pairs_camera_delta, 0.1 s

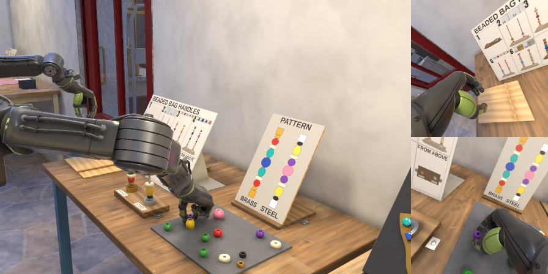R -42 223 1119, -20 85 50, 82 -14 56, 8, tips 15 31 124, 15 64 125, 6 43 73, -10 40 65, -22 39 58. L -443 -76 1475, -1 96 28, -60 22 -77, 25, tips 15 -27 125, 23 -67 125, 6 -66 126, -10 -40 66, -21 -39 60. Base. Camera 547, 2 -96 -27

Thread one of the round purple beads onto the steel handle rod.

R: position x=+0 y=+0 z=+0 grip=-8 thumb thumb_x=+1 thumb_y=+12 thumb_z=-4 index index_x=+2 index_y=-11 index_z=-4 middle middle_x=+0 middle_y=+0 middle_z=-3 ring ring_x=+0 ring_y=+0 ring_z=-3 little little_x=+1 little_y=+0 little_z=-2 | L: position x=+0 y=+0 z=+0 grip=+1 thumb thumb_x=+0 thumb_y=+0 thumb_z=+0 index index_x=+0 index_y=+0 index_z=+0 middle middle_x=+0 middle_y=-1 middle_z=-1 ring ring_x=+0 ring_y=+0 ring_z=+0 little little_x=+1 little_y=+0 little_z=-1 | base forward=+0 left=+0 turn_left=+0.0
